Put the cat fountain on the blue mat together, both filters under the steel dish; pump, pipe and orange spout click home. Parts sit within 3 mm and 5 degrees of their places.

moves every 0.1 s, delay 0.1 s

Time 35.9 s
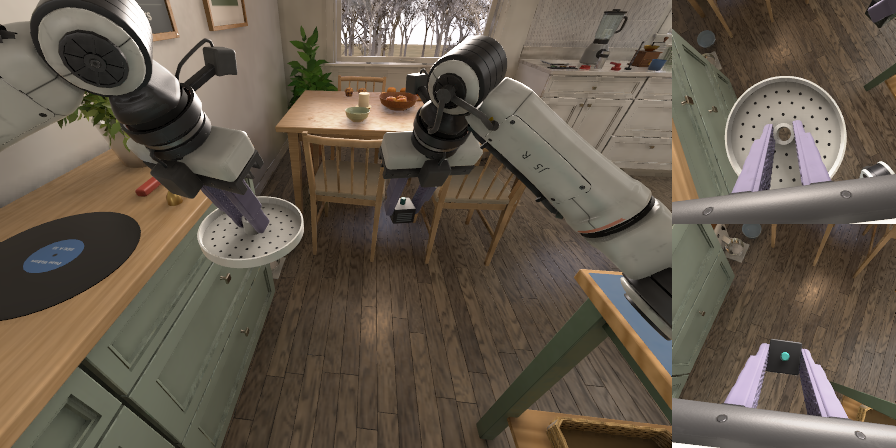C538 R529573359495591541599500511039e581550289 L467563336516591537592500461024e388532285 E505538

B556497449
B553497451
B551498453
B549498456
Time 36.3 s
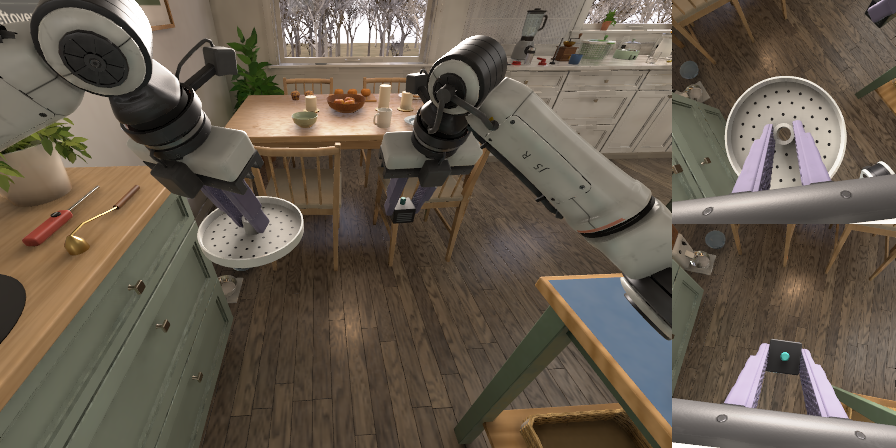C538 R529574359495591541599500511039e581550290 L467563336515591537592500461024e389532286 E505538

B546498459
B542499461
B539499463
L499499499 B537499466
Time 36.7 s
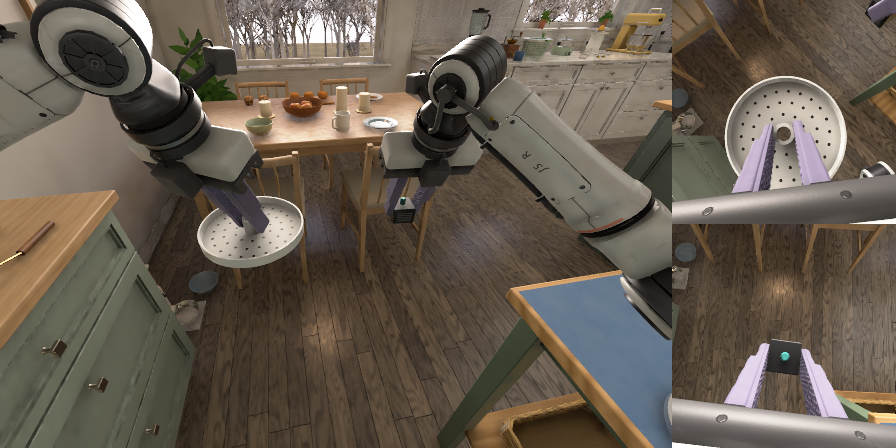C538 R529574359495591541599500511039e581550290 L467563336515591537592500461024e389532287 E505538

B534499470
R499500500 B530499473
B527499476
B523500479
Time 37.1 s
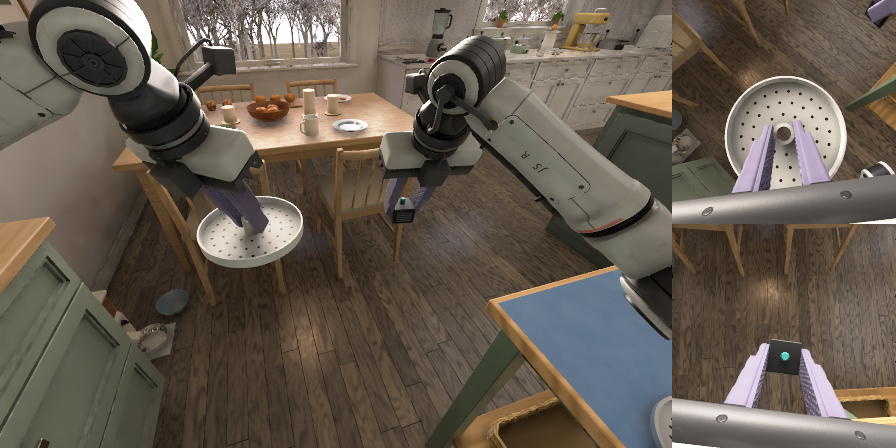C538 R529574359495591540599500511039e582550290 L466563336515591537592500461024e389532288 E505538

R500499500 B520500482
R499499500 L499499499 B517500485
B513500488
B509500491
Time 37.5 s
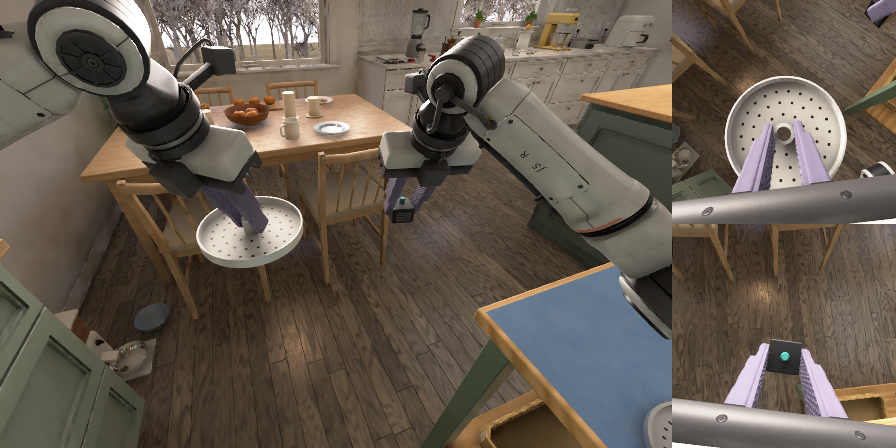C538 R529574360495591541599500511039e582550291 L466563335515591537592500461024e389532289 E505538

B505500495
B503500497
B508500490
L500500500 B519499475
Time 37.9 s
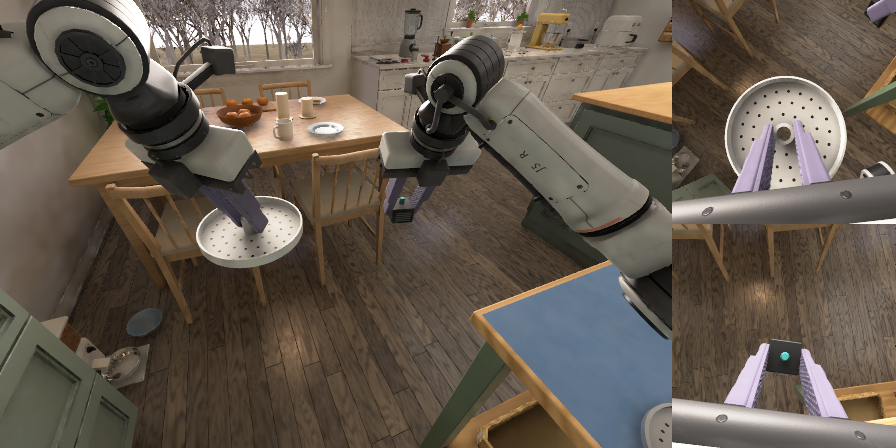C538 R529573360496591541599500511039e582550291 L466563336516591538592500461024e390532290 E505538

R502501501 B532499458
L502502503 B541498445
R502501501 L502501502 B546498438
B546497438
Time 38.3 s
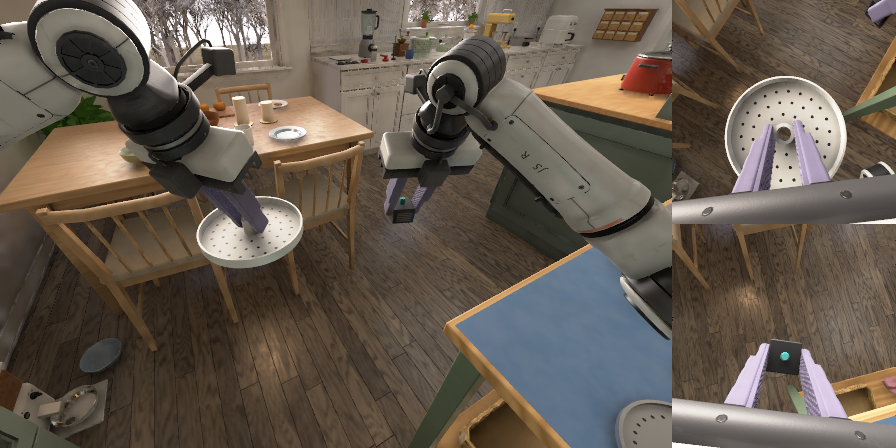C538 R529573359496591541599500511039e581550290 L467563336516591537592500461024e388532285 E505538

B542498445
B534499456
B522499471
R498499498500500499500 B508499488
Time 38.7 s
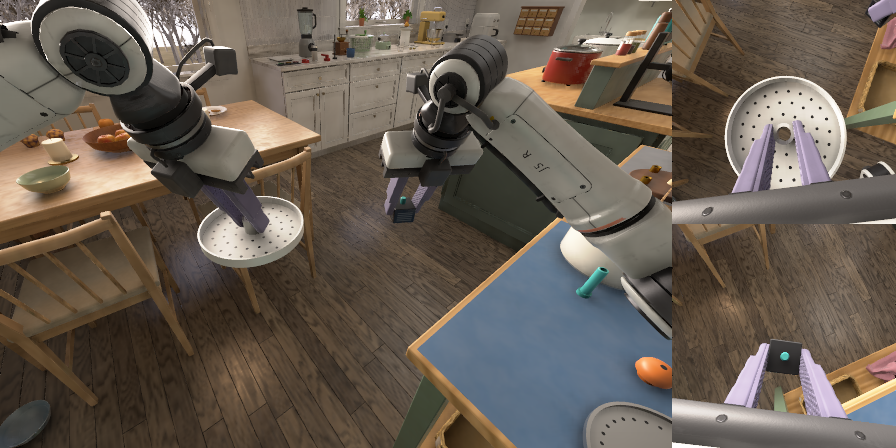C538 R529574359495591540599500511039e582550290 L467564336515592537592500461024e389531287 E505538

R498498498 L498498497
hold
hold
hold
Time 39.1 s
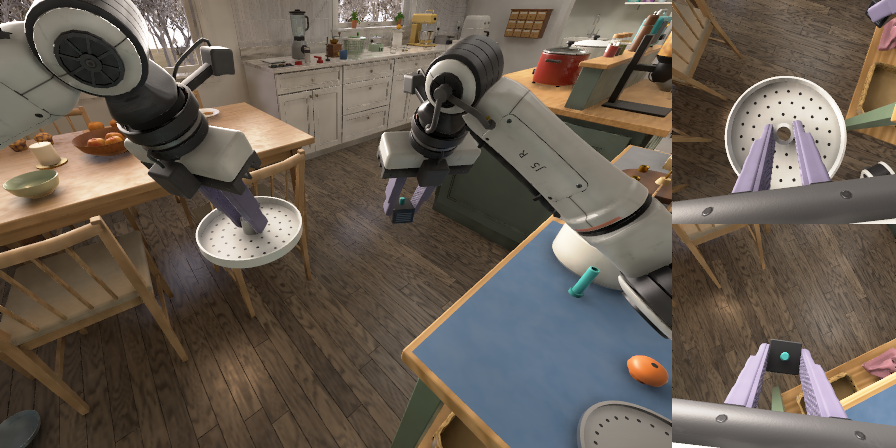C538 R529573360496591540599499511039e582549291 L466563336516591538592500461024e390532290 E505538

hold
hold
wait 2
E492501
E471501
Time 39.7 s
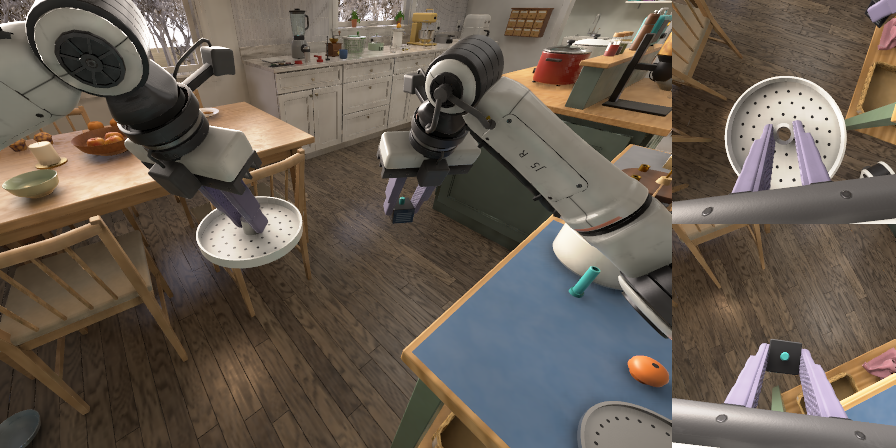C538 R529573360496591540599500511039e582549291 L466563335516591538592500461024e390532290 E505538

E440502
E407503
E380504
E365505
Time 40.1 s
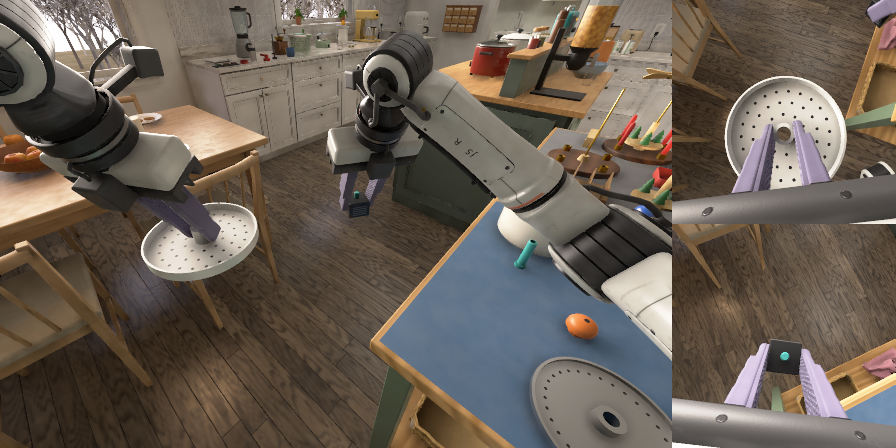C538 R500573363487591538595500532039e567549308 L444563326507591540598500482024e379531266 E493538

E363505
E375504
E400503
E434502
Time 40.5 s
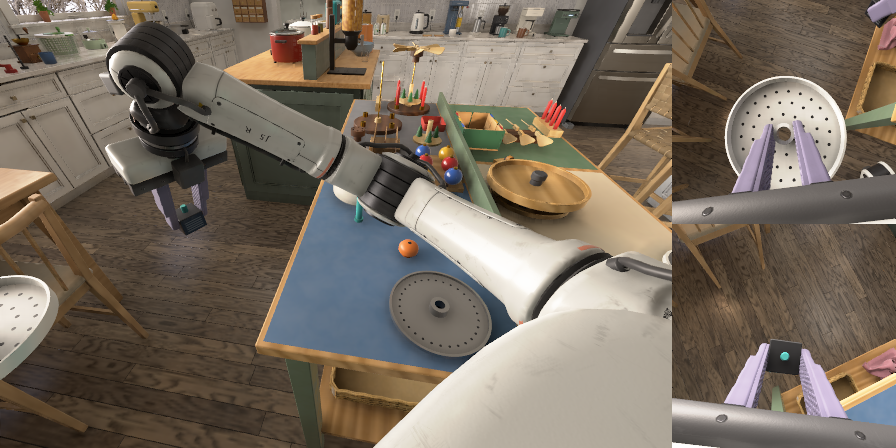C539 R426573342468591525561500579039e512549333 L399563280484591537592500539024e379531194 E459540

hold
hold
hold
hold
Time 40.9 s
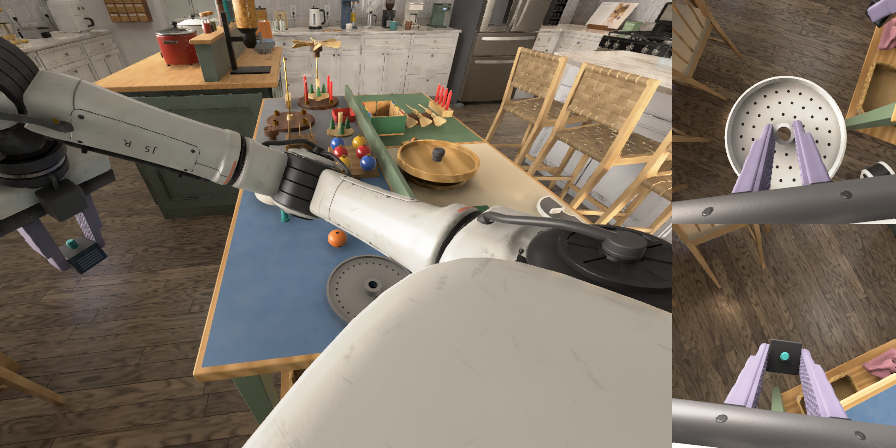C540 R402573323463591517542500591039e488549333 L390563257476591533581500559024e390531168 E446540

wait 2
R501500501
R504500506500502500500e505496505
R508500513500504500500e510492510
R516499524500507500500e518493515
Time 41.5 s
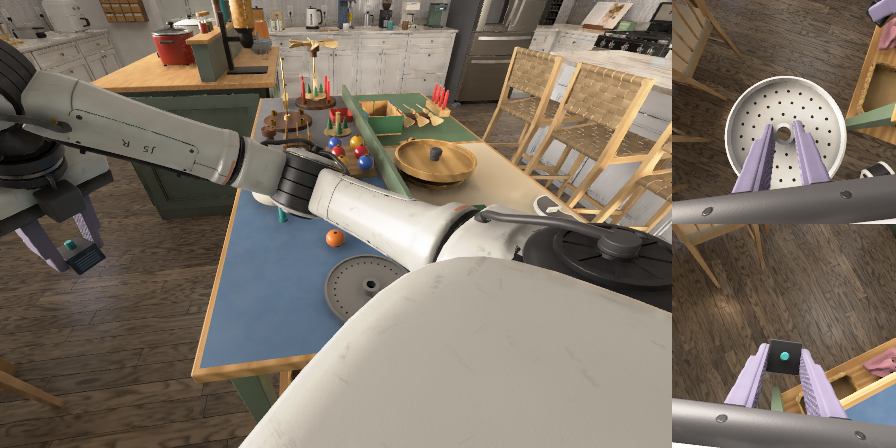C540 R402573324464591518542499591039e489548334 L390563256476591533581500559024e390531168 E446540

R523499535500510500500e525492519
R527500541499512500500e527493519
R528501544500514500500e527499516
R529501544500514500500e524500513
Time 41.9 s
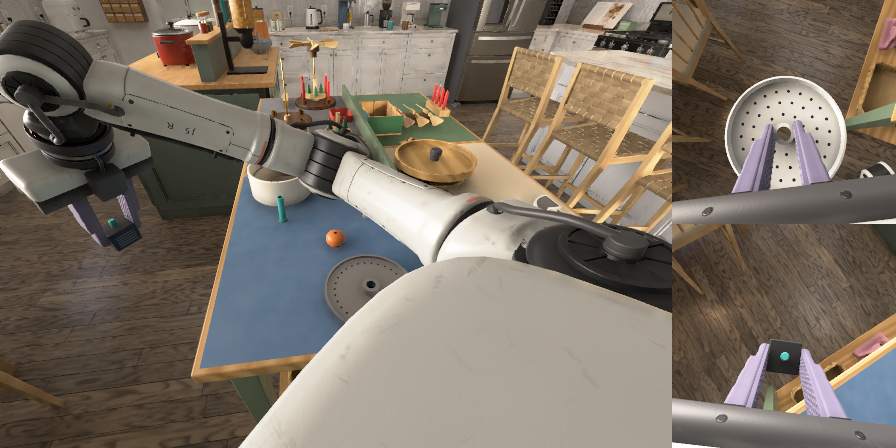C540 R412573338466591522555500584039e499545342 L390563256476591533581500559024e390531167 E446540

R529501544500515499500
R529501545500516499500
R529502545500516500500
R530502544501516500500
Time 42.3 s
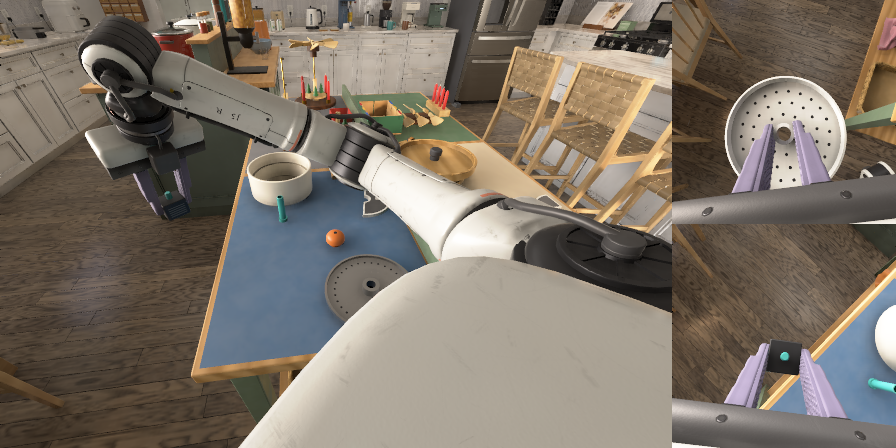C540 R424573358473592529573500569039e510545347 L390562256476591533581500559024e390531167 E446540

R530502544501516500500
R529502544500516500500
R529503543500515500500
R529504543501515500500
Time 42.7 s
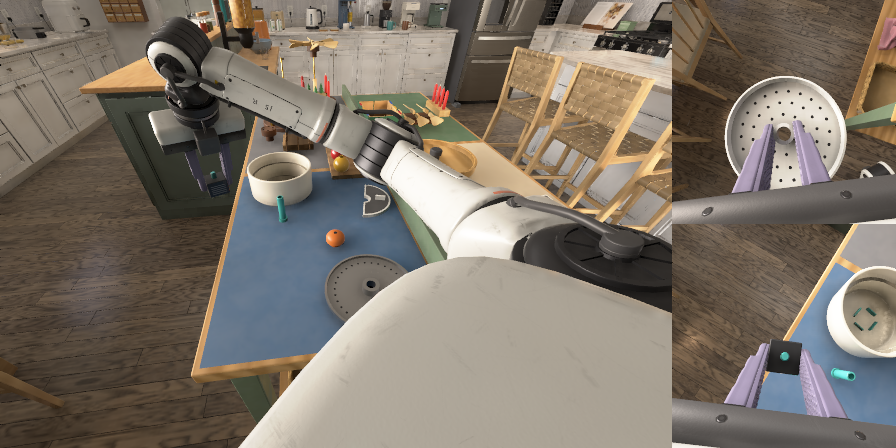C540 R438574378480592535587500549039e519545350 L390562256476591533581500559024e390531167 E446540

R529505544501515500500
R529505543500514500500
R529505542500514500500
R525506537501512500500
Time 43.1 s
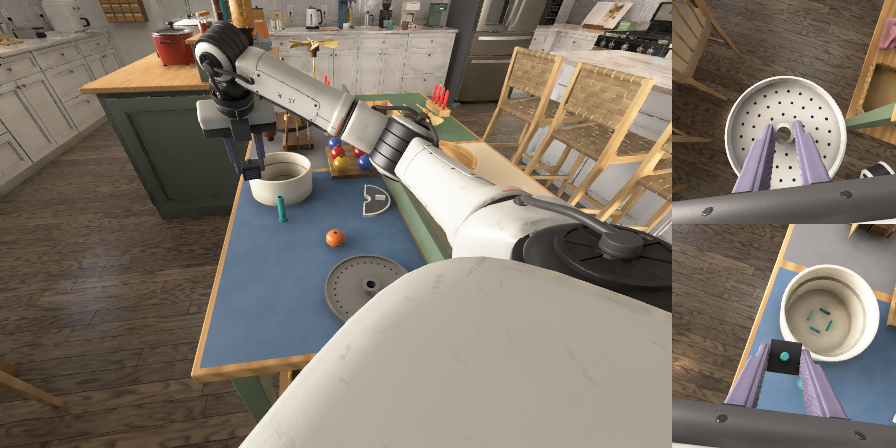C540 R451577397489592538596500528039e525544351 L390562256476591533581500559024e390531167 E446540

R521506530501509499500
R514504520
R507502512501501500500
R503503506
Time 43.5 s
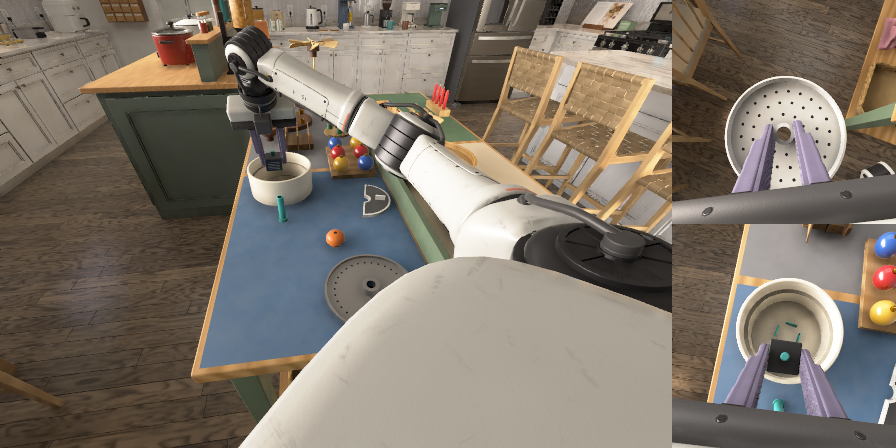C540 R460579410495592540599499514039e527543352 L390562256476591533581500559024e390531167 E446540

R501505501
hold
R500501500
hold
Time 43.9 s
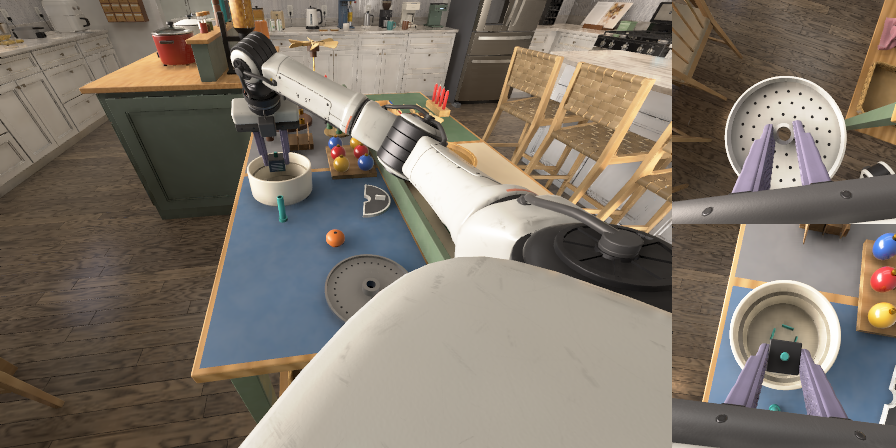C540 R461581412495591540599499514039e528544352 L390562256476591533581500559024e390531167 E446540

hold
R499502502500502500500
R499506506500503500500
R499512512500505500500
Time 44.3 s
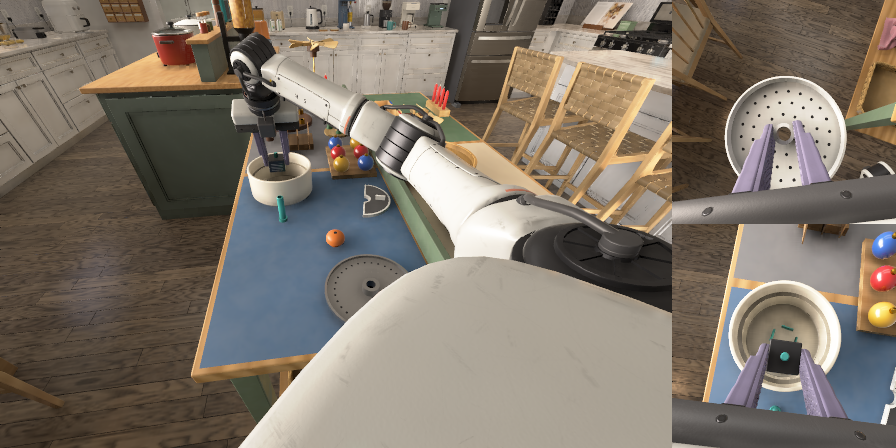C540 R461582413496591540599499512039e527544352 L390562256476591533581500559024e390531168 E446540

R498517516500508500500
R498520517501510500500
R498521515501510500500
R499522510501508500500
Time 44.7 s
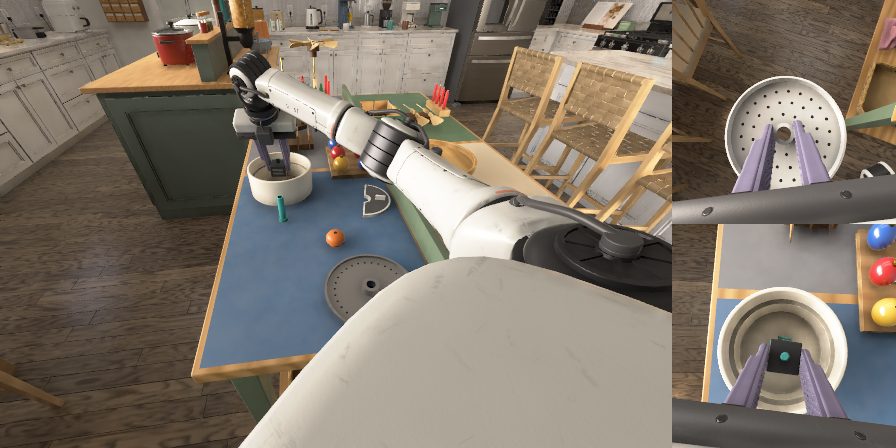C540 R460590420501591540600499500039e521545350 L390562256476591533581500559024e390531167 E446540

R500522505501506500500
R500521502
R500518500
R501513500
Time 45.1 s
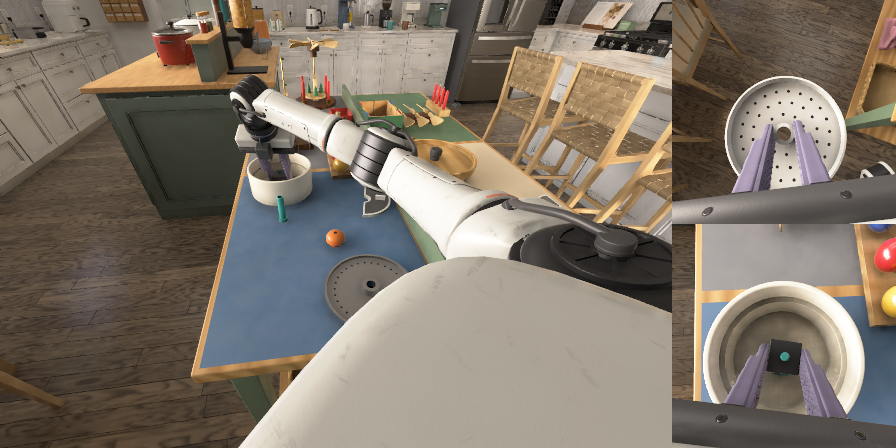C540 R460599422504591541600499492039e516548349 L390562256476591533581500559024e390531167 E446540

R501508500
R500504500
hold
R500502500499500500500
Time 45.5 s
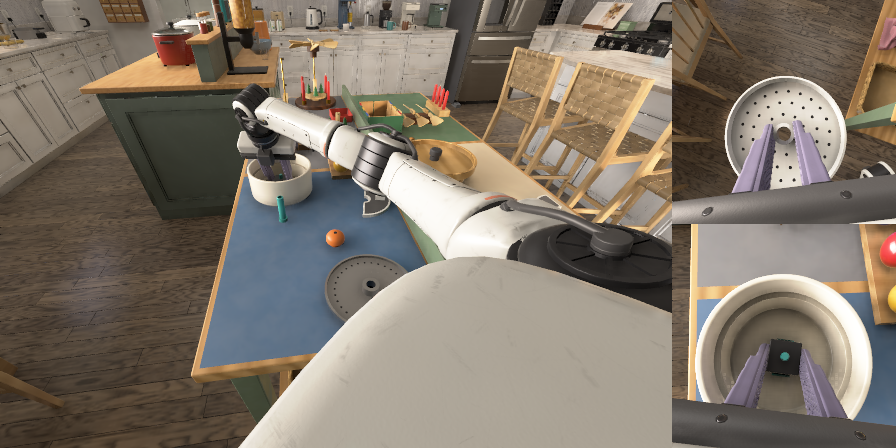C540 R460602422504591541600499492039e517549349 L390562256476591533581500559024e390531168 E446540

hold
hold
R500507499499500500500
R500511500
R500516500498500500500
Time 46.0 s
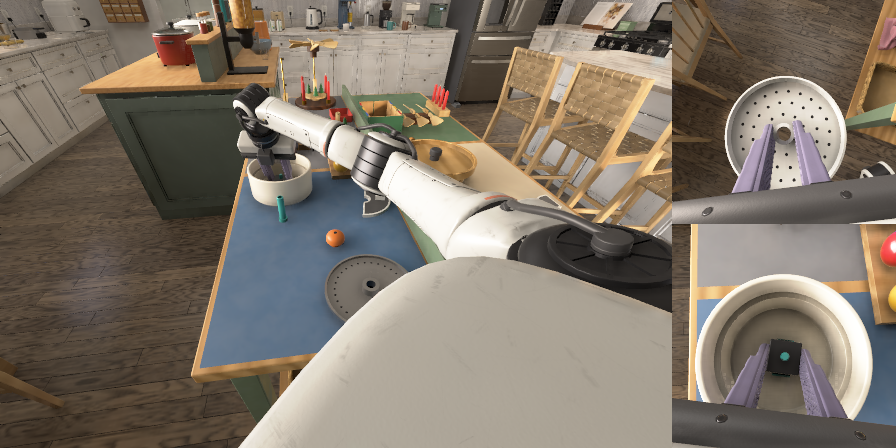C540 R460602422503591541600500492039e517549349 L390562256476591533581500559024e390531168 E446540

R500520500497500499500
R500521500
R500523500
hold
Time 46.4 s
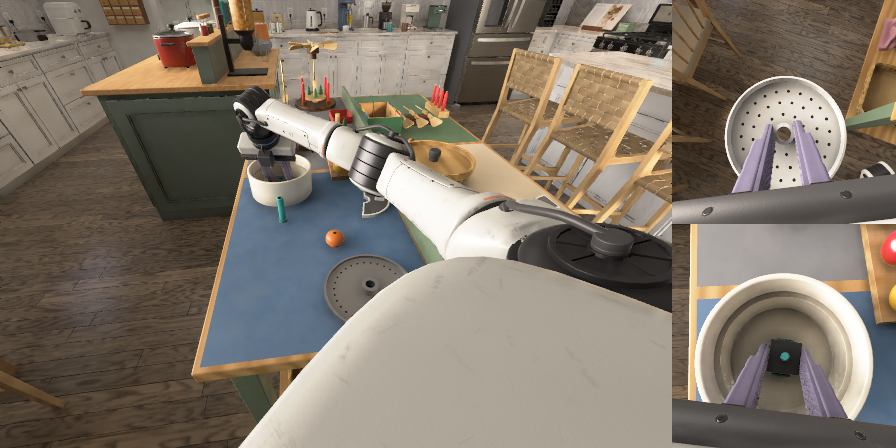C540 R460603423503591541600500492039e516550350 L390563257476591533581500559024e390531169 E446540

hold
R500516500
R500509500498500499500
R500505500499500499500
R500501500500500499500
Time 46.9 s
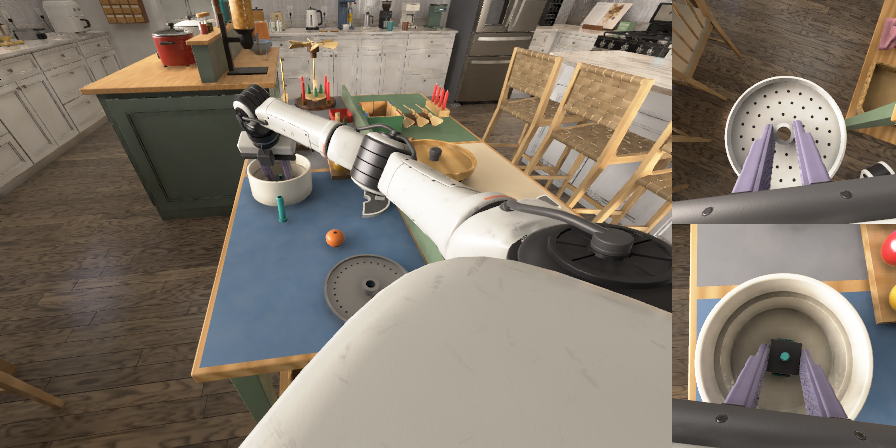C540 R460602422503591541600500492039e516549349 L390562256476591533581500559024e390531168 E446540

R500499500
R500497500
hold
hold
R500497500500500499515
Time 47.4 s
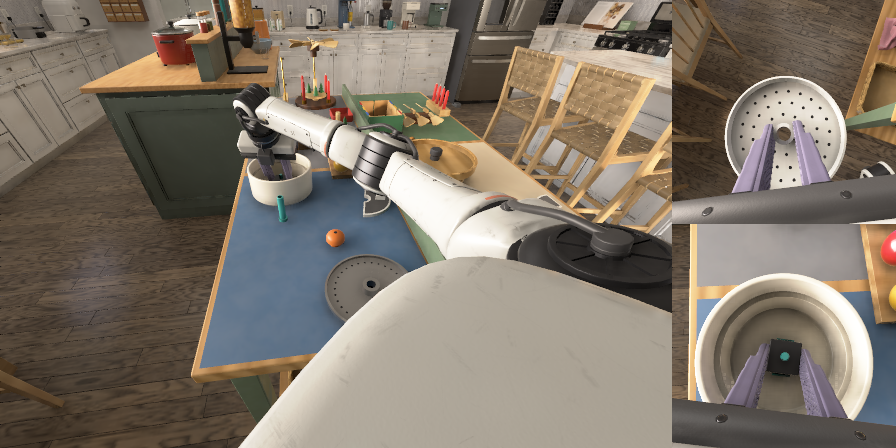C540 R460602422503591541600500492039e517549349 L390562256476591533581500559024e390531167 E446540

hold
hold
hold
R500500499
hold
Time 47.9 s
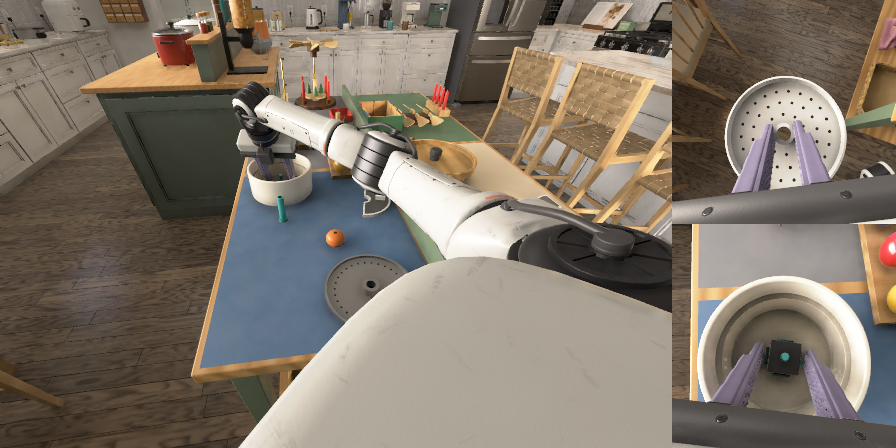C540 R460601422504591541600500492054e517549349 L390562256476591533581500559024e390531168 E446540

hold
hold
R500492500
R500482500
R500468499
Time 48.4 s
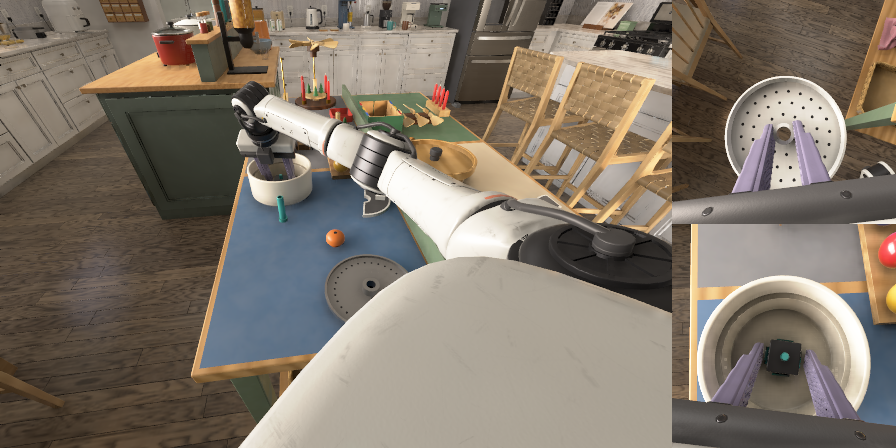C540 R460600422504591541600499492054e516548349 L390562256476591533581500559024e390531167 E446540

R501459497500499500500
R502465483500491500500
R504476468499483500500
R507486459499478500500
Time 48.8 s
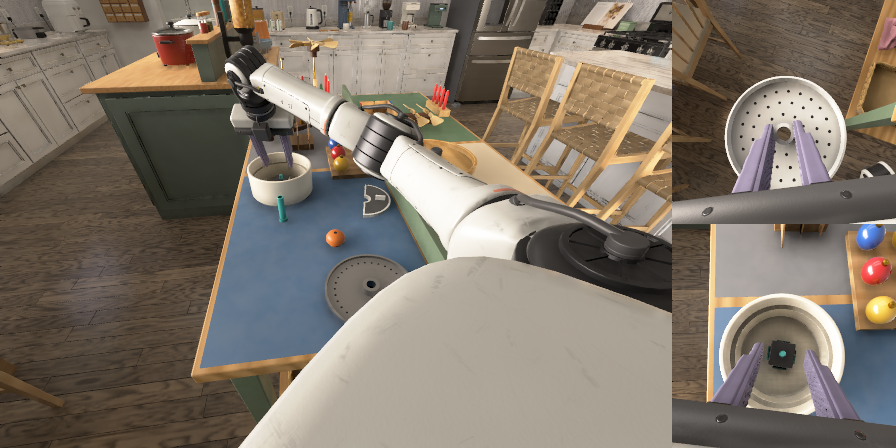C540 R460585418501591541600499498054e520543351 L390563256476591533581500559024e390531168 E446540

R507495452499472500500
R506505451499471500500
R505514456499475500500
R504517467499481500500
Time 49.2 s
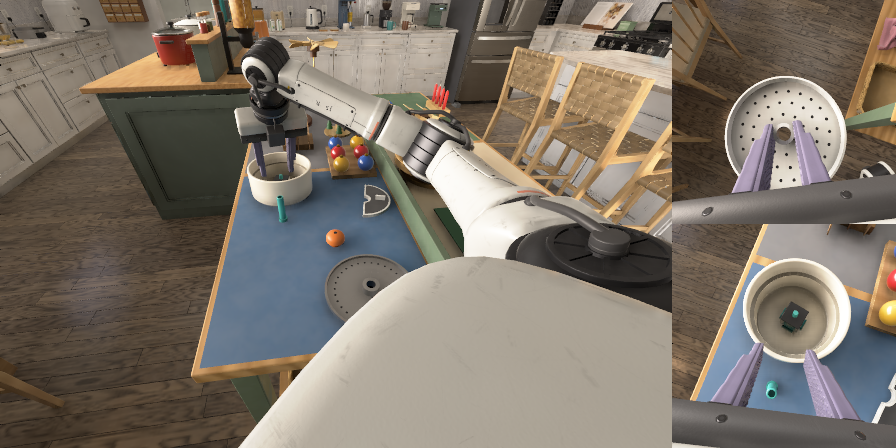C540 R463582399486591539593499536054e540546352 L390562256476591533581500559024e390531168 E446540

R503514479498488500500
R501509489498494500500
R500504496
hold
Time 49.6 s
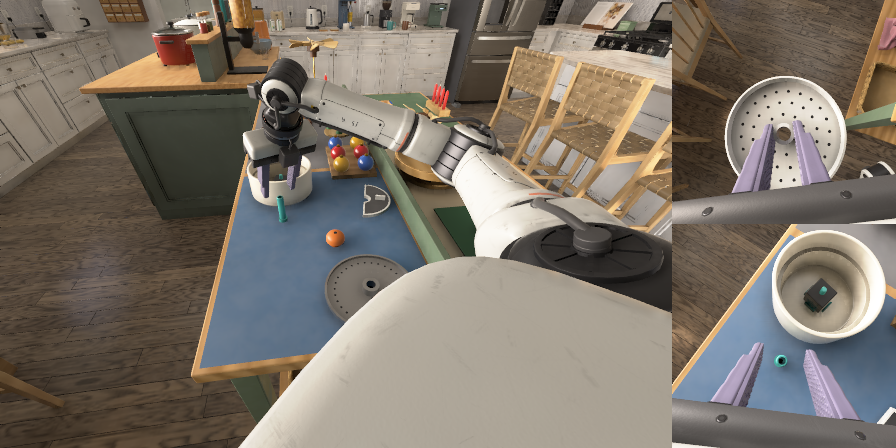C540 R464587389478591535584500554054e550548351 L390562256476591533581500559024e390531167 E446540

hold
R500504500500500500490
R499509500
R499515501
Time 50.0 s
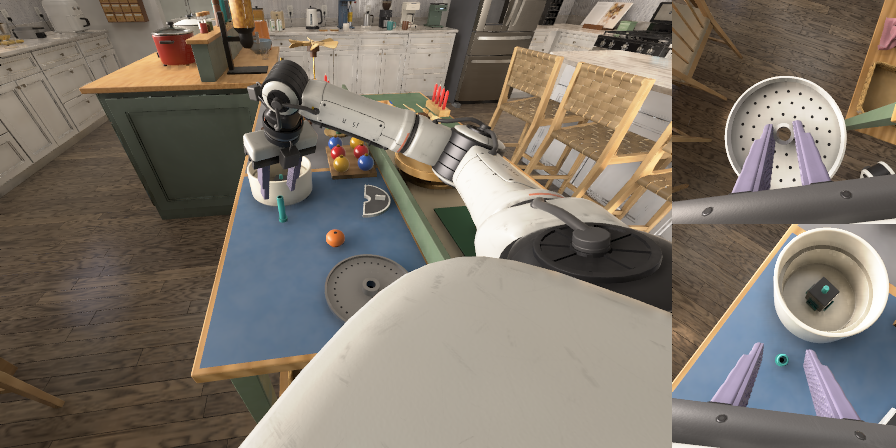C540 R464588388478591534584500554054e550548351 L390562256476591533581500559024e390531168 E446540

R500519501
R500521500
R500519500
R500514501
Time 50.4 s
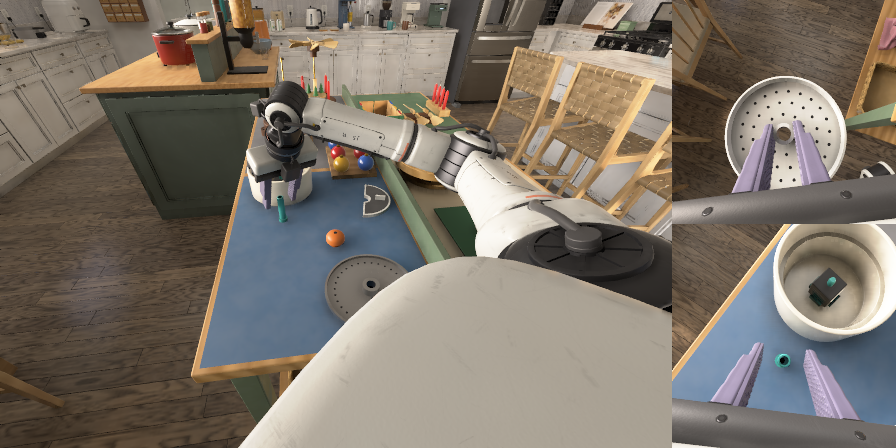C540 R464596389478591534584500554054e551550351 L390562256476591533581500559024e390531167 E446540

R500508501
hold
hold
hold
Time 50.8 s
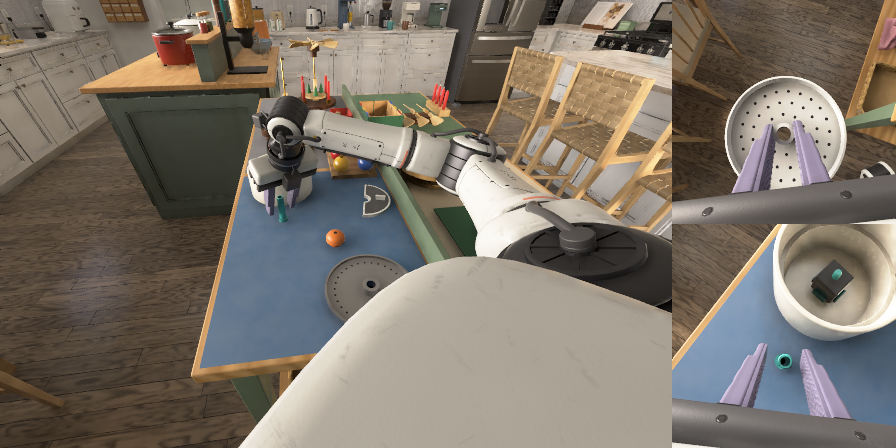C540 R464600389478591534584500554044e551551350 L390562256476591533581500559024e390531168 E446540

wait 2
R500500500500500500460
R500500500500500500460
R500500500500500500460
hold
R500500500500500500460
R500500500500500500480
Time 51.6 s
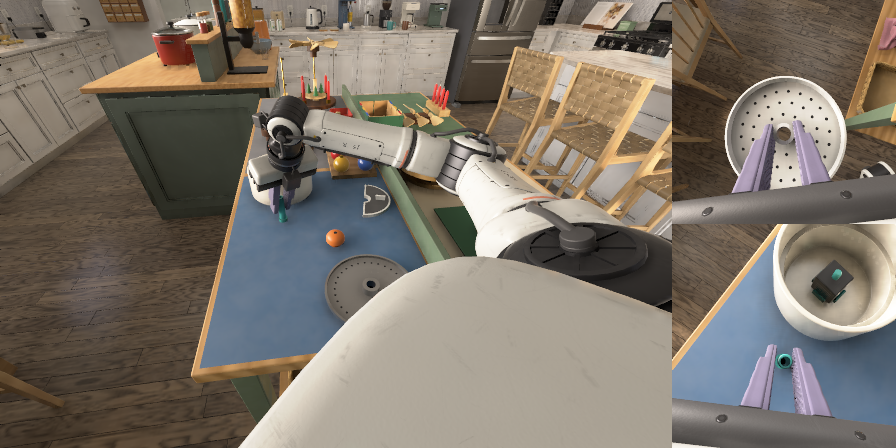C540 R464600389478591534584500554015e551551350 L390562256476591533581500559024e390531168 E446540

hold
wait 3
R500493500
R500485501
R499473505500501500500
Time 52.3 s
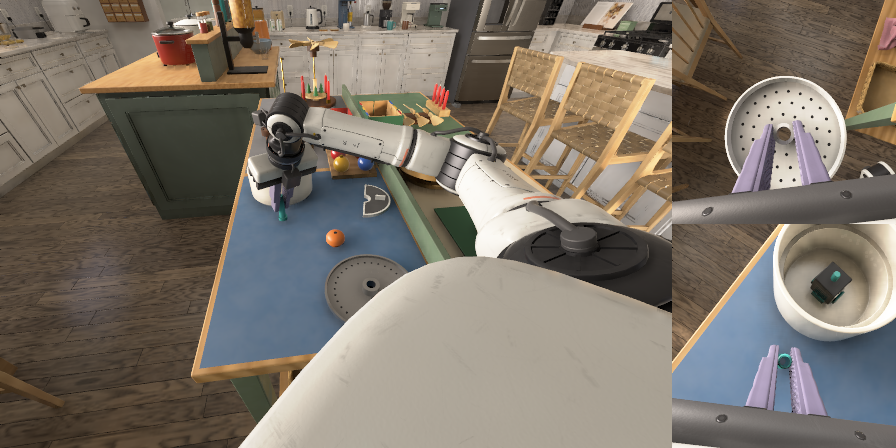C540 R464598389478591534584500554014e551551350 L390562256476591533581500559024e390531167 E446540

R498462511500502500500
R497456516500502499500
R497455520500502499500
R496459528500503500500
